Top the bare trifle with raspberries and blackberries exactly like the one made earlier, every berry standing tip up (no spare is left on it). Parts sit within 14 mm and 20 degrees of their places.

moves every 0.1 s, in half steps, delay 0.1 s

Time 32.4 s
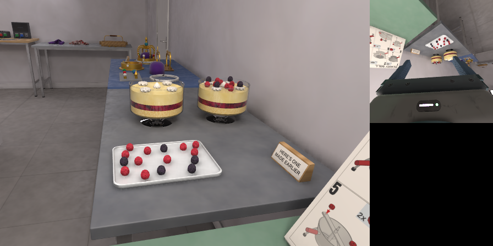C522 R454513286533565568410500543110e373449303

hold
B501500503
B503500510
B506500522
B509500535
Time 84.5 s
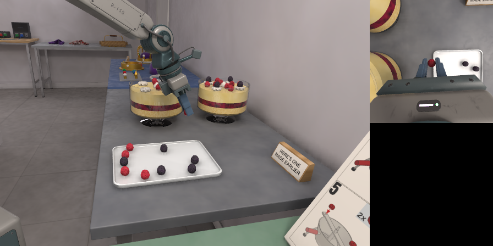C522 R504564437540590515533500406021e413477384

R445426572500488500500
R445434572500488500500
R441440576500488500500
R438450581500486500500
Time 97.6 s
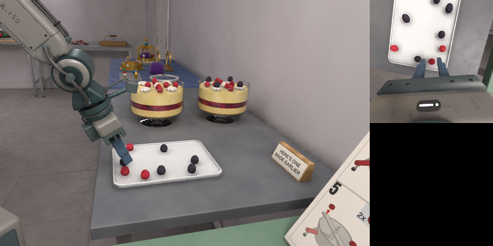C522 R467580386534592520550500413029e389463352

R502546502
R502536500
R500524498
R500514500
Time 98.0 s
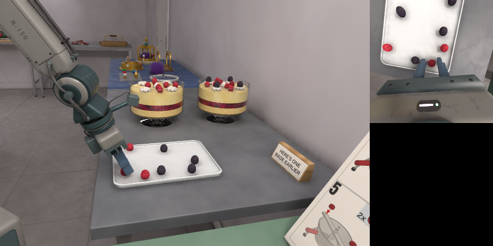C522 R467588387534592520550500413029e396464356

R500506500
hold
R500500500
R500500502500500500494
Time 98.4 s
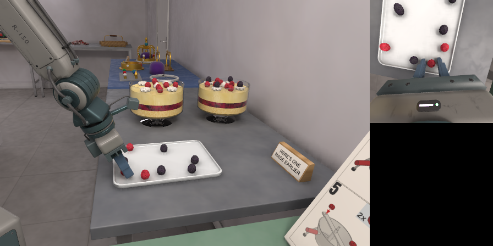C522 R467589386534592520550500413029e398464357

hold
R500500500
hold
hold
R500500500500500500497
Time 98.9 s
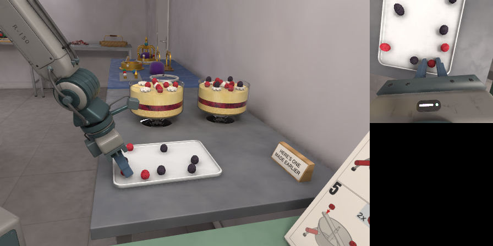C522 R467589387534592520550500413023e398464357

R500500500500500500496
hold
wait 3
R499474508
R498446520
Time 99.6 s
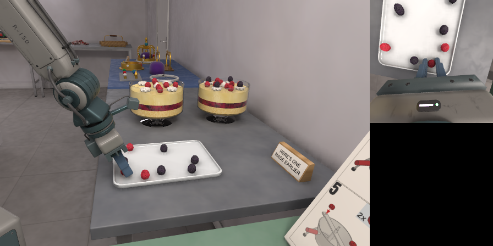C522 R467589387534592520550500413020e398464357

R496422543
R496418563500500500500
R498420581500498500500
R495428591500496500500
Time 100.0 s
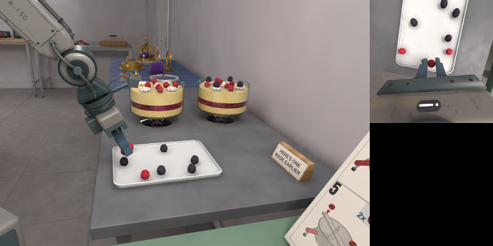C522 R466576394534592520550500414020e388463353

R494436599502494498500
R494442603
R493448607502496500500
R493452609502494500500
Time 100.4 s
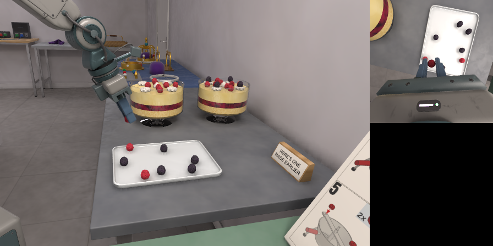C522 R465562413534591521553500415020e387462354

R493456609
R493460611502494498500
R493464613
R493468613502494498500
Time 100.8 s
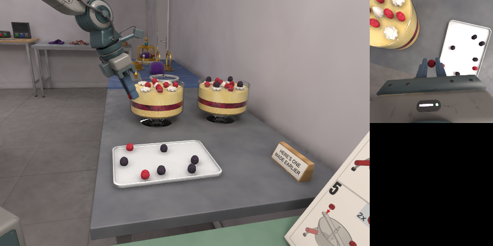C522 R463553435534591523556500417020e389464363

R493472613
R493476613502494500500
R493484613500494500500
R494490605
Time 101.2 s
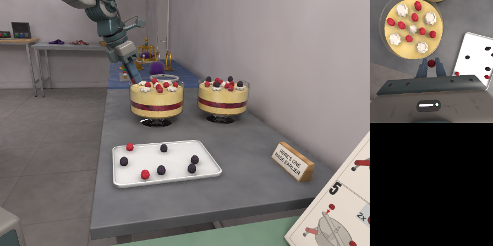C522 R462547458534591525558500419020e392468376

R495500589502498498500
R497506569
R500506538
hold
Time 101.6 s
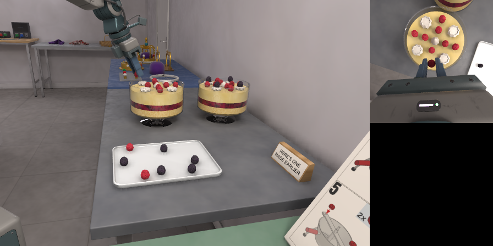C522 R461547476534591525560500420020e395474389

hold
hold
hold
R498520498
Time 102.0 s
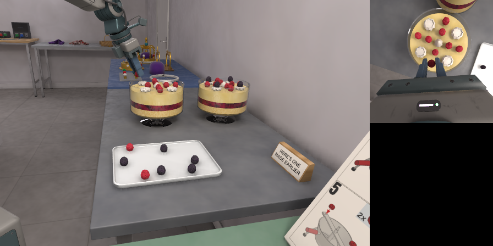C522 R461547478534590526560500420020e396475390

R498538498
R498546498
R500538500
R500526498
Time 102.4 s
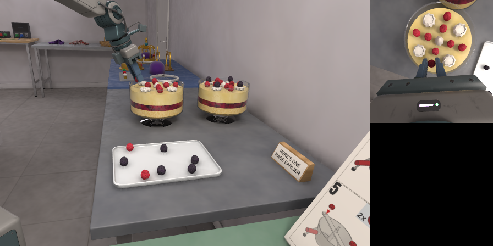C522 R460553478534590526560500420020e396475391

R500516500500500500509
hold
hold
hold
